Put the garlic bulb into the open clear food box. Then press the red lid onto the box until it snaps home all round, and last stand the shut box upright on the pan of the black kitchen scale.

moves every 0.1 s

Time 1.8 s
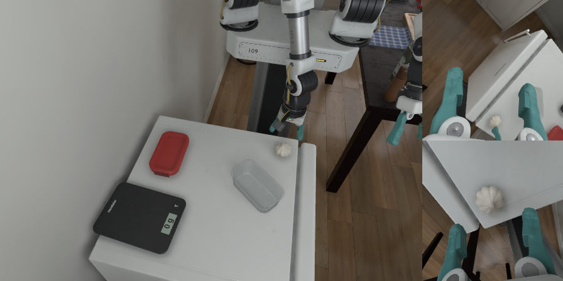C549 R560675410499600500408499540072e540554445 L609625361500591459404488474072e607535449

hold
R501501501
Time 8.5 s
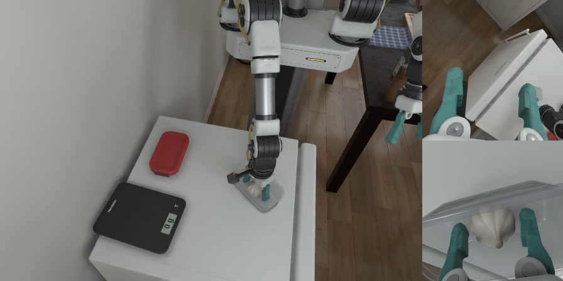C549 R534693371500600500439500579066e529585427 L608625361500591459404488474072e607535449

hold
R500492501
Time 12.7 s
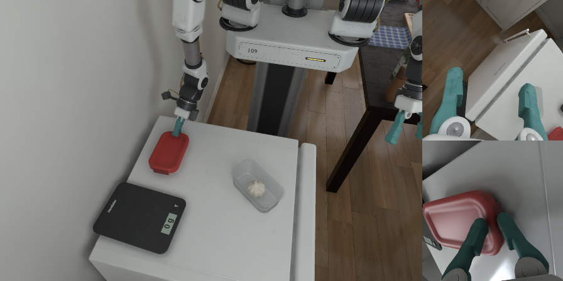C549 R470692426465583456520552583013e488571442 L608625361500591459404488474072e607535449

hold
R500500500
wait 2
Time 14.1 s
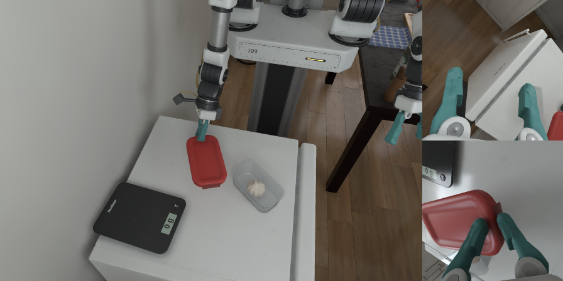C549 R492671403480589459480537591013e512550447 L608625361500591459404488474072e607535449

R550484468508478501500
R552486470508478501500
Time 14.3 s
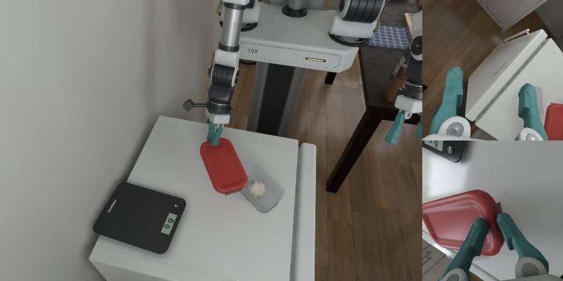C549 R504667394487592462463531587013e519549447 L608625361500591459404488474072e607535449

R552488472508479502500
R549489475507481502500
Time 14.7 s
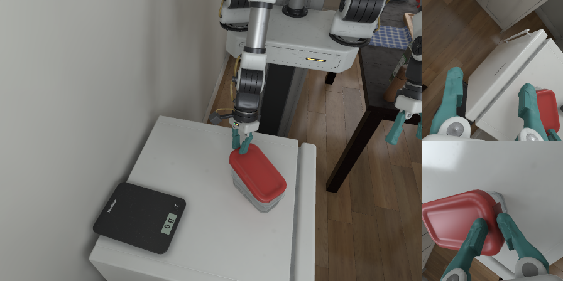C549 R522664385493595468442522579013e530550446 L609625361500591459404488474072e607535449

R512497495502494500500
R504498498
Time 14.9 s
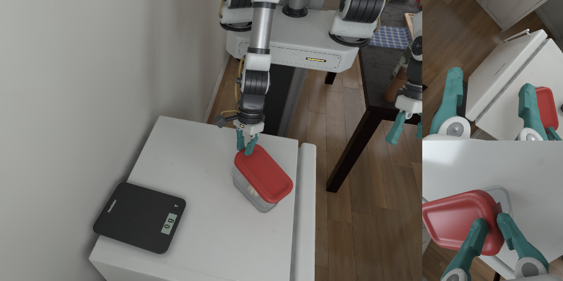C549 R524663384494595469439521577013e531550446 L609625361500591459404488474072e607535449

hold
hold
hold
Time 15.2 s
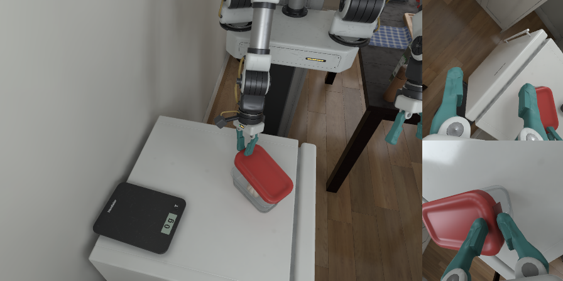C549 R524663384494595469439521577013e531550446 L608625361500591459404488474072e607535449

R499502502
R499506502499500499500
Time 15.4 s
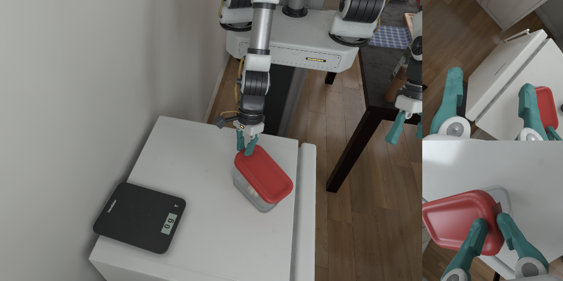C549 R524664384494595469439521577013e531550446 L608625361500591459404488474072e607535449

R499511501
R498514501499501499500
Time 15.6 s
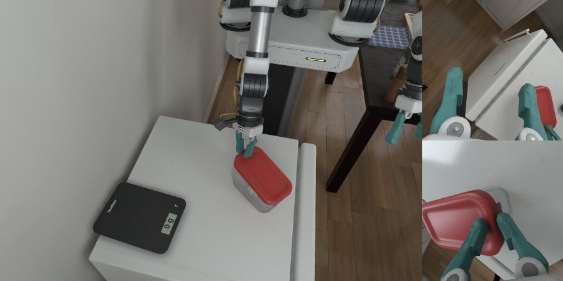C549 R523665384495595469440522577013e530551445 L608625361500591459404488474072e607535449

R499515501
R499514501
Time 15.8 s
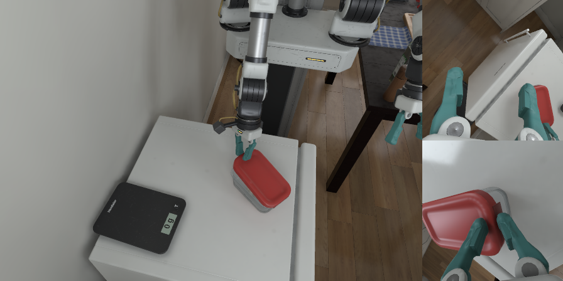C549 R523669384495595469440522577013e530553443 L608625361500591459404488474072e607535449

R499512502499500500500
R498511503
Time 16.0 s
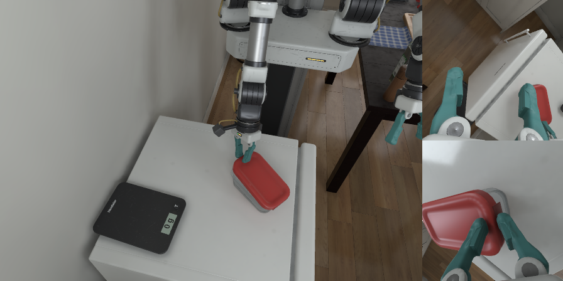C549 R523672384495595468440523577013e530555441 L608625361500591459404488474072e607535449

R497508505498500499500
R496505506497500498500
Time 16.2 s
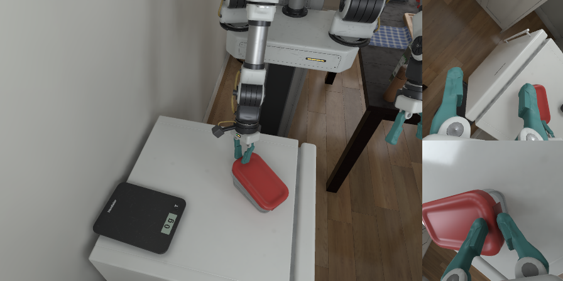C549 R522674385495594467441524577013e529556440 L608625361500591459404488474072e607535449

R495505507496500497500
R495508506495500496500
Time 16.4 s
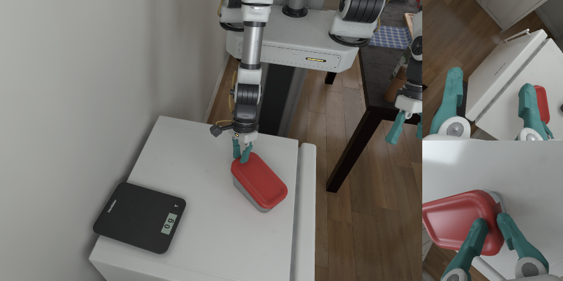C549 R522675386497593464441527576013e526556440 L608625361500591459404488474072e607535449

R496510506494500495500
R497511505494500495500
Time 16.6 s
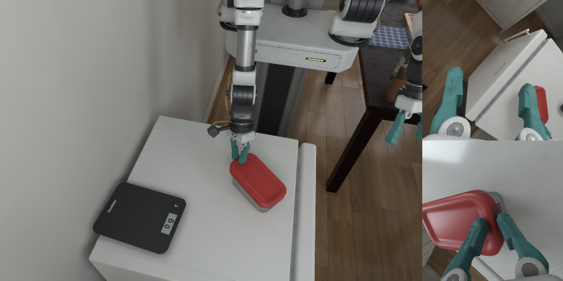C549 R521677386499592461442531575013e521557439 L608625361500591459404488474072e607535449

R497510505494500495500
R497510504494500495500
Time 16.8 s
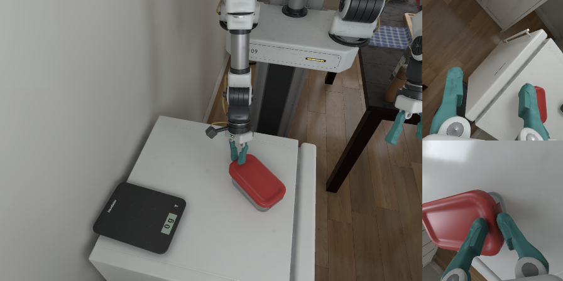C549 R520679387503590457443537573013e516559438 L608625361500591459404488474072e607535449

R498507504495500496500
R499504503496500497500
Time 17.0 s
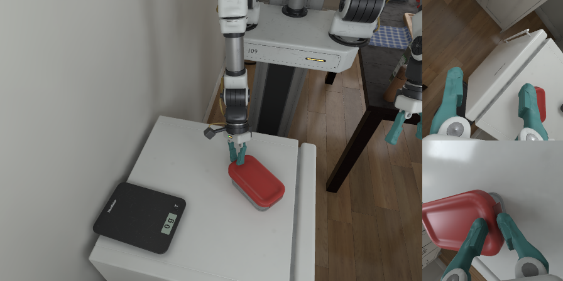C549 R520681388505589454444541572013e512561438 L608625361500591459404488474072e607535449

R499501502498500498500
hold
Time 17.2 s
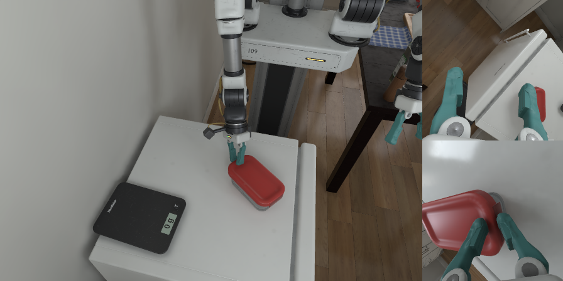C549 R520681388506588453445543572013e510561438 L608625361500591459404488474072e607535449

hold
hold
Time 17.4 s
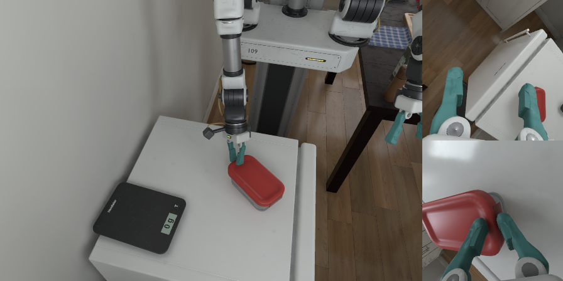C549 R520681388507588453445543572013e509562438 L608625361500591459404488474072e607535449

hold
hold
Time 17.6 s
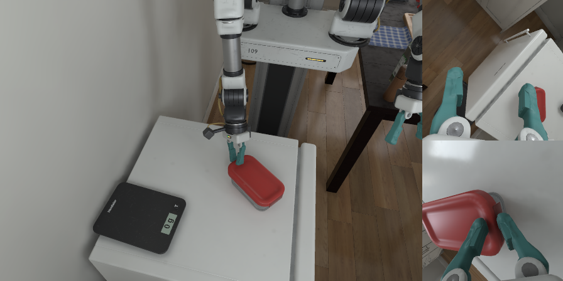C549 R520681388506588453445542572013e509561438 L608625361500591459404488474072e607535449

hold
hold
R500499501500500501500
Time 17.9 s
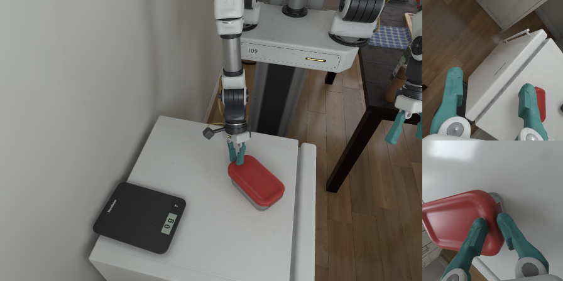C549 R520681388506588453445542572013e509561438 L608625361500591459404488474072e607535449

R500499501501500501500
R501499501502500502500
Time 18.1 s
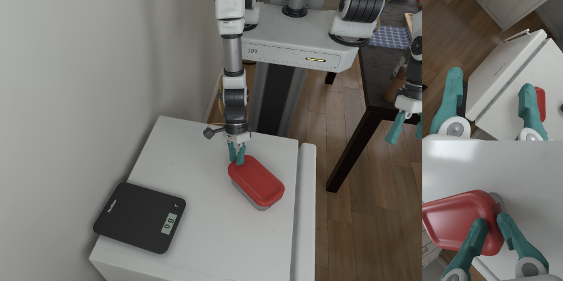C549 R520681388506588453444542572013e510561438 L608625361500591459404488474072e607535449

R500500500502500502511
hold
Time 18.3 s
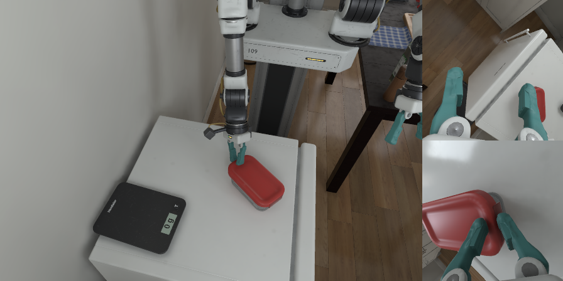C549 R520681388505589454444540573013e512561438 L608625361500591459404488474072e607535449

R500499501
hold
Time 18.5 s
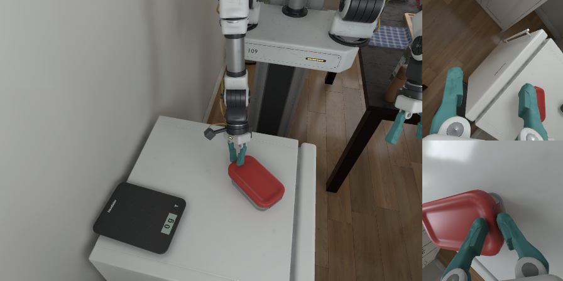C549 R520681388504589455444539573013e512561438 L608625361500591459404488474072e607535449

R500499501
hold
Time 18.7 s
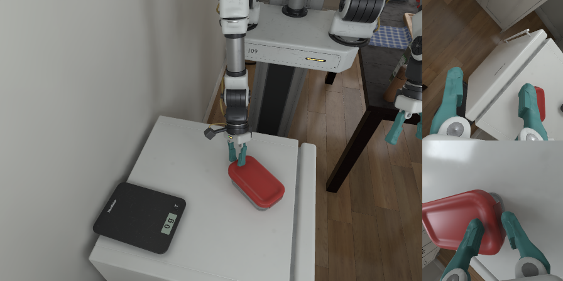C549 R520681388504589455444539573024e513561438 L608625361500591459404488474072e607535449

R500499501
R500495501
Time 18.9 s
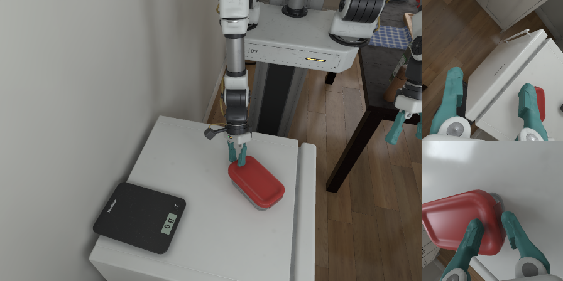C549 R520681388504589455444539573024e513561438 L608625361500591459404488474072e607535449

R500491500500500500476
R503484497
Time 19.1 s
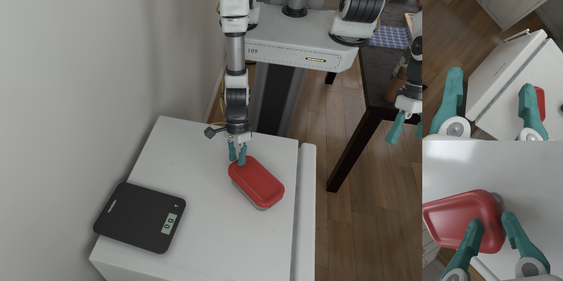C549 R520680388504589455444539573024e513560438 L608625361500591459404488474072e607535449

R507481492
R516486481
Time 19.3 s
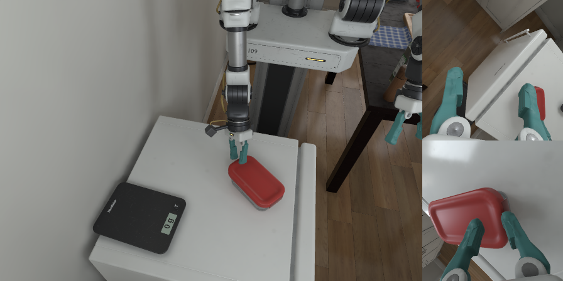C549 R521676386504589455444539573018e514557440 L608625361500591459404488474072e607535449

R524494471
R530499465
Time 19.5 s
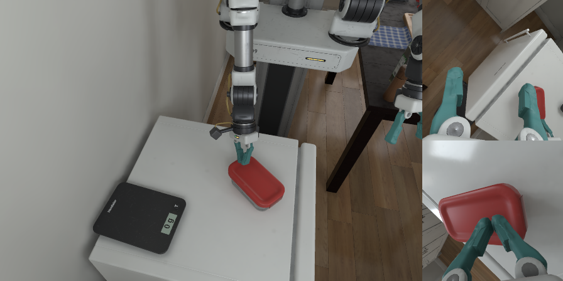C549 R525675381504589455444539573000e519558439 L608624361500591459404488474072e607535449

R529501466
R520508477
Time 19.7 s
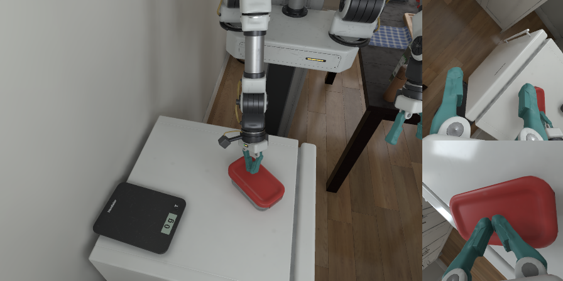C549 R531675373504589455444539573000e525561437 L608625361500591459404488474072e607535449

R509514490
R501515499
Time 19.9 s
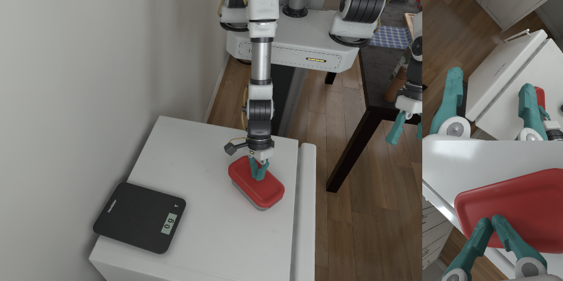C549 R534678371504589456444539573000e527564435 L609625361500591459404488474072e607535449

R499511501
R499509501
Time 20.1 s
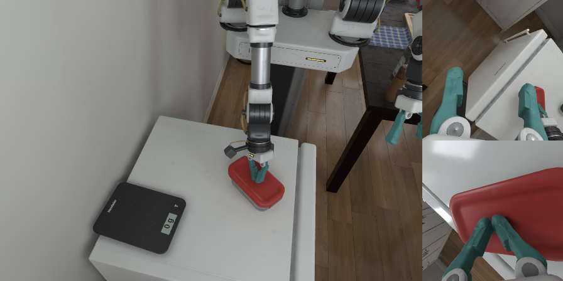C549 R534680370504589455444539573000e527566434 L608625361500591459404488474072e607535449

R499510502
R499512502
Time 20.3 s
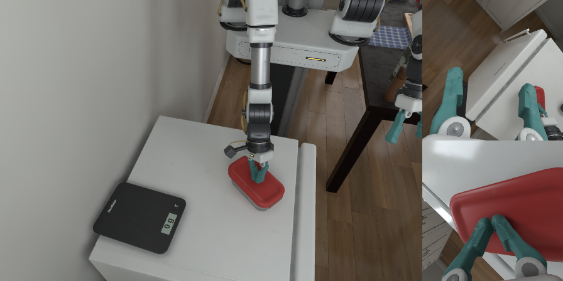C549 R534680371504589454444540572000e527566433 L609624362500591459404488474072e607535449

R499513501
hold
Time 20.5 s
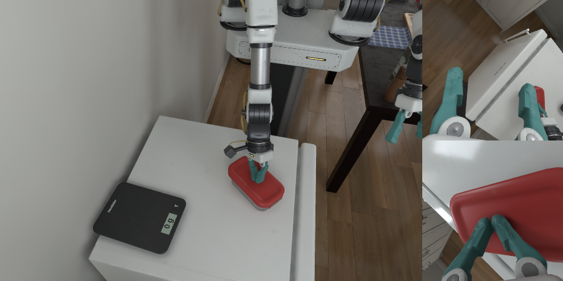C549 R534680371504589454444540572000e527567433 L609624362500591459404488474072e607535449

hold
hold
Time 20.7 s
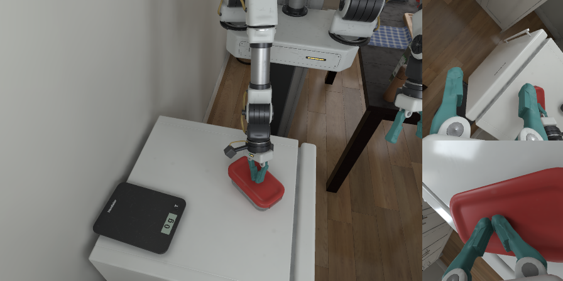C549 R534680371504589454444540572000e527567433 L609624362500591459404488474072e607535449

hold
R499505501
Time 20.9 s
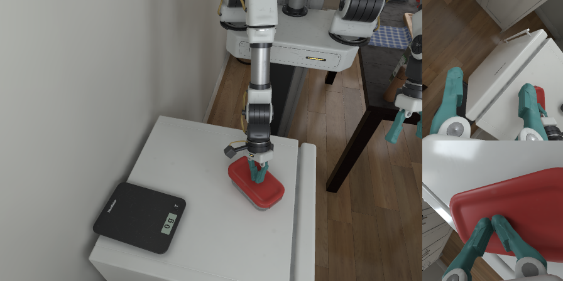C549 R534680371504589454444540572000e527567433 L609624362500591459404488474072e607535449

R498495502501500500530
R494479508500500499500
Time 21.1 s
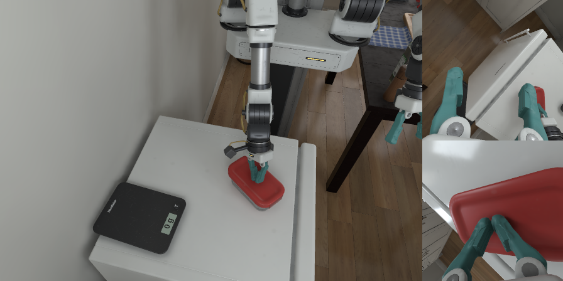C549 R533680371504589455444539573000e527566434 L609625361500591459404488474072e607535449

R487465516498500498500
R476471532496500498500 L500497504
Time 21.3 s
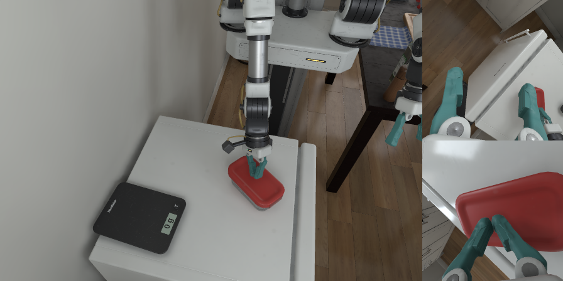C549 R532676372505589455444540573000e524560437 L608625360500591459404488474072e607535449

R467488543495500497500e457480518
R470501540496500497500e459491512
